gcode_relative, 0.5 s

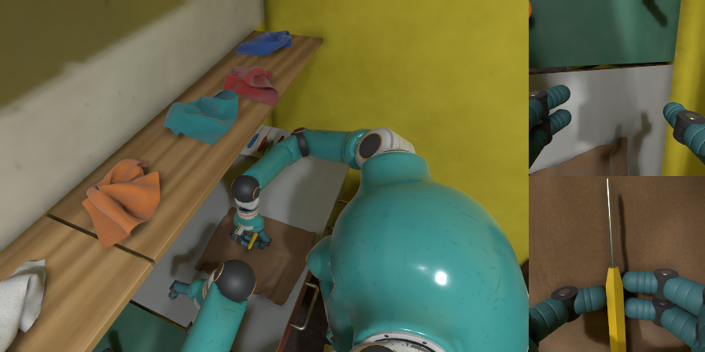R 377 -135 828, 1 9 -100, 98 -19 0, 10, tips 0 -15 129, 12 12 131, -12 12 130. L 437 123 950, 57 0 -82, 80 -20 56, 79, tips 0 49 145, 12 -47 147, -12 -48 147. Base. Camera 155 351 1659, 22 -67 -71, -97 -24 -7

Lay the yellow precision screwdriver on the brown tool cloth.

T1 G91 G1 X0.3 Y0.2 Z-1.0 A0.0 B0.0 C0.0 S9.4
T1 M100 (thumb) 0.0 -3.0 1.3
T1 M100 (index) 0.0 2.3 0.9
T1 M100 (middle) 0.0 2.4 1.0
T2 G91 G1 X0.0 Y0.0 Z0.0 A0.0 B0.0 C0.0 S79.4
